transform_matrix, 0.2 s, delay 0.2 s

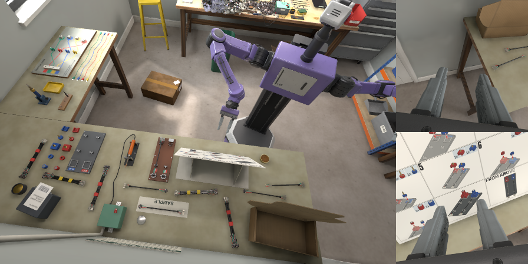R 565 -258 189, 80 7 -60, 8 -100 0, 40. L 354 499 359, 79 -7 -61, -9 -100 0, 40. Base. Camera 1088 -218 1057, -45 -16 -88, -43 90 6
right matrix: 0.599 0.083 0.796 0.565 0.050 -0.997 0.067 -0.258 0.799 0.000 -0.601 0.189; gripper: 0.040
left matrix: 0.603 -0.090 0.793 0.354 -0.056 -0.996 -0.070 0.499 0.796 -0.003 -0.605 0.359; gripper: 0.040
base: 0.000 0.000 0.000

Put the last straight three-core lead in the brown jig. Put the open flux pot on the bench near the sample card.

right matrix: 0.614 0.092 0.784 0.558 0.057 -0.996 0.072 -0.211 0.787 0.000 -0.617 0.172; gripper: 0.076
left matrix: 0.591 -0.205 0.780 0.383 -0.126 -0.979 -0.162 0.468 0.797 -0.003 -0.605 0.336; gripper: 0.058
